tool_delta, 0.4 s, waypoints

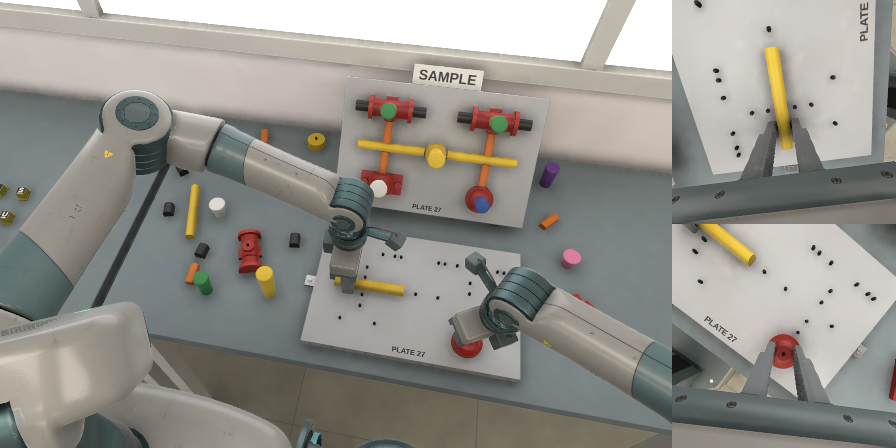R 222 911 369, -7 98 20, 95 0 32, 28. L 4 934 497, 0 100 0, -19 0 -98, 24. Base. Camera 964, -2 83 56, 100 2 0

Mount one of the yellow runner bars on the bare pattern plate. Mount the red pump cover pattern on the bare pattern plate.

R513496487499499504499 L497499480501500501500 B500500500
